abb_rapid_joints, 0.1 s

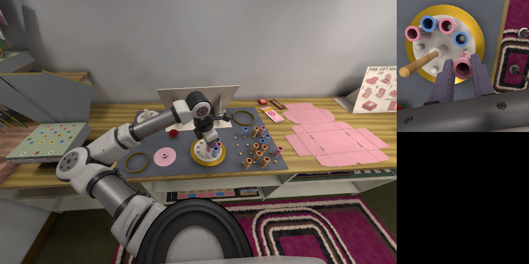R joints -62 84 75 134 84 90 -1, 596 -75 157, 8 -25 -97, -95 -32 0, 23. Torso joints 626. Base. Head -3 48. Camera 248 -4 616, 67 -3 -74, -5 -100 0
MoveAbsJ [-61.8,84.2,75.3,134.3,84.2,89.5,-1.3], vmax, fine, tool0;
g_MoveTo 22.7;
Set_torso [625.8];
Set_base [0.0,0.0,0.0];
Set_head [-3.0,48.0];

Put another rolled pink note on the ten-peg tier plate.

MoveAbsJ [-62.5,82.2,79.6,134.9,88.3,87.8,-0.8], vmax, fine, tool0;
g_MoveTo 21.1;
Set_base [-0.1,0.0,0.0];
